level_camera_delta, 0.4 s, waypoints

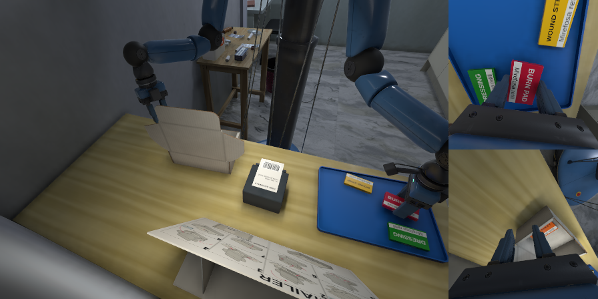R -275 490 619, 11 97 -21, 79 4 61, 36. L 475 600 285, 0 100 0, 58 0 81, 53. Base. Camera 635, -6 75 66, 100 7 0

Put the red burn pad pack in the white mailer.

R500500500 L439439535501514500499 B500500500
